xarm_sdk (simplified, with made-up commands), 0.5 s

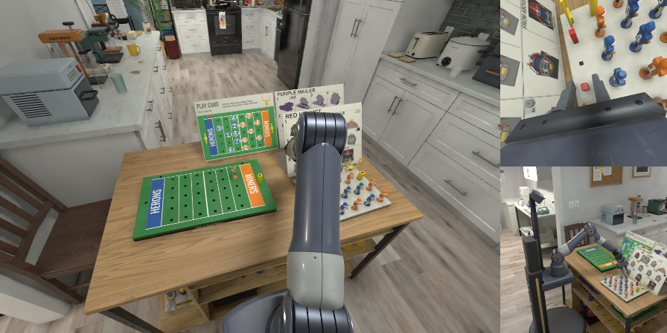R 578 -327 70, 5 -64 -76, -100 -7 0, 34. Base. Head -14 44. Camera 22 132 726, 70 -18 -69, -25 -97 0
arm.set_servo_cartesian([578.0, -326.8, 70.4, -179.7, -40.1, -86.2])
arm.set_gripper_position(262)
base.move(0.0, 0.0, 0.0)
head.move(-14.4, 43.6)

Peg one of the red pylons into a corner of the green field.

arm.set_servo_cartesian([578.9, -326.8, 46.2, -179.5, -40.1, -86.1])
